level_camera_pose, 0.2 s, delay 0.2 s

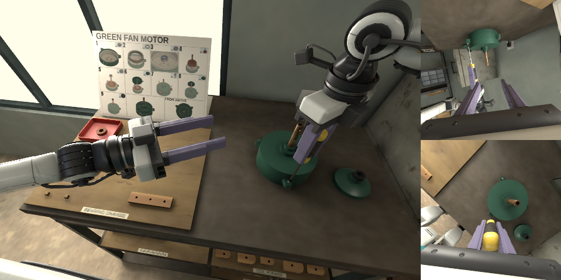R 217 359 273, 1 100 -1, 86 0 50, 29. L 7 311 297, 93 6 35, -35 0 94, 60. Base. Head 12 49. Camera 535, 0 75 66, 100 0 0
R554590318501600499586500550029 L502578324593506535465500594060 B500500500 E500500

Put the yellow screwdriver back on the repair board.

R551582318501600499588500548000
